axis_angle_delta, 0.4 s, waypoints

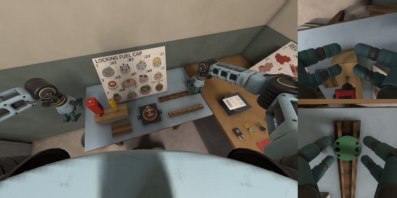R 544 -313 29, 0 0 -100, -96 -27 0, 48, tips 19 -32 131, 19 32 131, -19 32 131, -19 -32 131. L 332 381 115, 0 0 -100, 100 9 0, 16, tips 19 16 109, 19 -16 109, -19 -16 109, -19 16 109. Base. Head 0 60. Camera 120 1 633, 50 0 -87, 0 -100 0

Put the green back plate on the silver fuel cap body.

right position: 0.0 0.0 -0.8; rotation: 0.15 -0.72 0.67 0.2; gripper: 4.8; thumb: 0.0 0.0 0.0; index: 0.0 0.0 0.0; middle: 0.0 0.0 0.0; ring: 0.0 0.0 0.0
left position: 0.0 0.0 0.0; gripper: 1.6; thumb: 0.0 0.0 0.0; index: 0.0 0.0 0.0; middle: 0.0 0.0 0.0; ring: 0.0 0.0 0.0
base: 0.0 0.0 0.0
